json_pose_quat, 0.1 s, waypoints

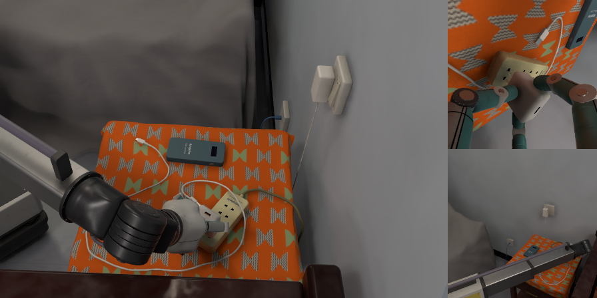R 878 352 639, -13 67 -73, -12 72 68, 34, tips 0 -15 142, 27 9 145, -29 11 146. Camera 1221 9 1382, -45 50 -74, 69 72 6
{"arm": {"position": [0.878, 0.352, 0.639], "rotation": [0.036, 0.081, -0.928, -0.363], "gripper": 0.034, "thumb": [0.000, -0.015, 0.142], "index": [0.027, 0.009, 0.145], "middle": [-0.029, 0.011, 0.146]}}

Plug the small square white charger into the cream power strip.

{"arm": {"position": [0.878, 0.352, 0.636], "rotation": [0.035, 0.082, -0.930, -0.358], "gripper": 0.019, "thumb": [0.000, -0.014, 0.141], "index": [0.003, 0.006, 0.136], "middle": [-0.005, 0.007, 0.138]}}
